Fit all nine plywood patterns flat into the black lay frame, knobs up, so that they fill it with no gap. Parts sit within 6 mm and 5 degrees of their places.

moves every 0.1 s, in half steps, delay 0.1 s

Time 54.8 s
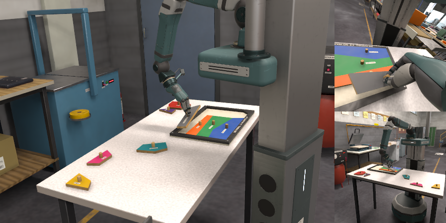C519 R514624603526596514534504406001t516537624i516560625m506545563e512492595

R494520501500500498500
R493512503
R495508503
R498510502
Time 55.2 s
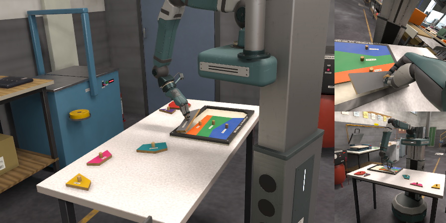C519 R513627603527595514534504406001t516537624i516560625m506545563e511496595

R502514500
R505520503498500500500
R507526508494500499500
R507524508494500499500
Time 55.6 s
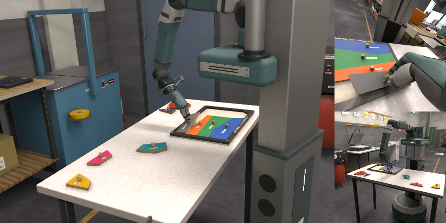C519 R514631604527595512534502406001t516536625i516559625m506545563e511501597

R503518505496500497500
R500512500496500497500
R499508496499500496500
R498504491
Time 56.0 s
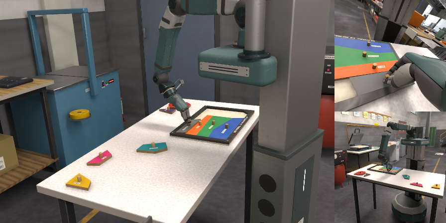C519 R514634604529595509534499406001t516536625i516559625m506545563e511505597

R495502493500500498500
hold
hold
hold
Rt500505499i501495499
